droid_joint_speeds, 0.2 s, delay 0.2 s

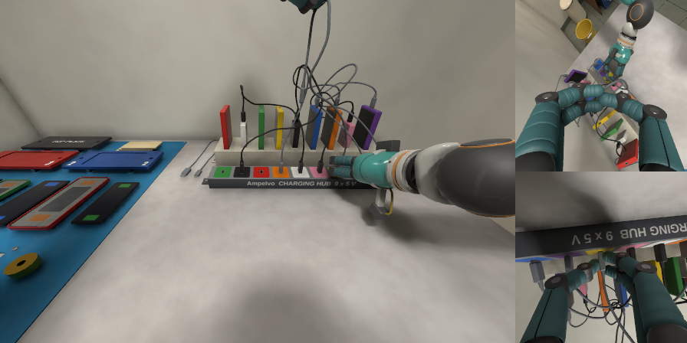R joints 56 61 -80 115 -9 -57 14, 540 -195 51, 87 12 -47, -9 99 9, 1, tips 0 -9 144, 12 10 146, -12 10 146. L joints 97 33 -57 73 106 -75 11, 514 -88 318, 0 -59 -81, -64 62 -45, 0, tips 0 6 129, 12 -5 130, -12 -4 130. Torso joints 483. Base. Head 0 33. Camera 196 0 259, 84 0 -54, 0 -100 0

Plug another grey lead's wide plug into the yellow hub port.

[0.00, -0.01, 0.00, -0.01, 0.00, 0.01, 0.00, 1.00, 0.000, 0.000, 0.000, 0.000, 0.000, 0.000, 0.000, 0.000, 0.000, -0.01, -0.01, 0.00, -0.01, 0.00, 0.00, -0.01, 1.00, 0.000, 0.000, 0.000, 0.000, 0.000, 0.000, 0.000, 0.000, 0.000, 0.001, 0.000, 0.000, 0.00, 0.00, 0.00]
